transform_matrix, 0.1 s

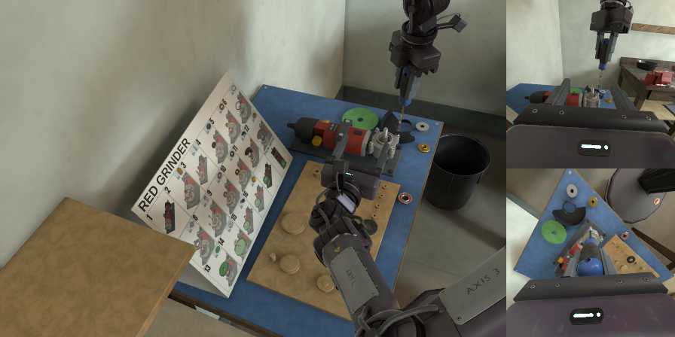R 371 -224 221, 5 4 -100, -71 71 0, 33. L 412 -54 192, 0 -100 1, -100 0 0, 75. Base. Camera 268 607 898, 36 -55 -75, -90 -43 -12
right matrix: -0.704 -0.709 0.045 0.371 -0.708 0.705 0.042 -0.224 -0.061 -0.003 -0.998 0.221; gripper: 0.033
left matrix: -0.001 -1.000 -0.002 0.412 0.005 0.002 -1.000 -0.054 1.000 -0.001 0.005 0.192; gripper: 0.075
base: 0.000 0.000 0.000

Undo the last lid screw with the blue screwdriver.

right matrix: -0.311 -0.950 0.021 0.371 -0.948 0.312 0.058 -0.224 -0.061 -0.002 -0.998 0.217; gripper: 0.000
